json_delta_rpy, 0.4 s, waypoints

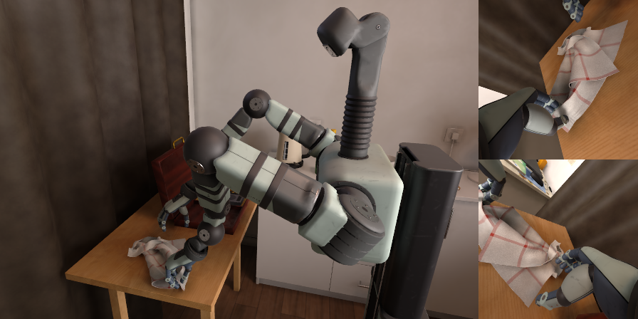R 577 -78 72, 3 1 -100, 82 57 3, 62, tips 12 2 105, 18 77 105, 3 77 105, -11 77 102. L 475 103 24, -2 -1 -100, -99 -15 2, 0, tips 13 -36 103, 18 -48 105, 4 -47 104, -11 -43 102. Base. Camera 147 720 637, 24 -91 -34, -97 -25 1

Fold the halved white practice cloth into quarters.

{"right": {"position": {"x": 8.5, "y": 1.7, "z": -32.7}, "rotation": {"roll": 0.0, "pitch": 0.1, "yaw": -6.4}, "grip": 0.74, "thumb": {"thumb_x": 0.0, "thumb_y": 1.5, "thumb_z": 0.0}, "index": {"index_x": 0.0, "index_y": -1.0, "index_z": 0.0}, "middle": {"middle_x": 0.0, "middle_y": -1.0, "middle_z": 0.0}, "ring": {"ring_x": 0.1, "ring_y": -0.4, "ring_z": 0.0}}, "left": {"position": {"x": 0.1, "y": 0.3, "z": -0.2}, "thumb": {"thumb_x": 0.1, "thumb_y": -5.6, "thumb_z": -2.1}, "index": {"index_x": -0.7, "index_y": 4.5, "index_z": -1.3}, "middle": {"middle_x": 0.0, "middle_y": 1.4, "middle_z": -0.6}, "ring": {"ring_x": 0.0, "ring_y": 0.1, "ring_z": 0.0}}, "base": {"forward": -0.1, "left": 0.1, "turn_left": 0.0}}
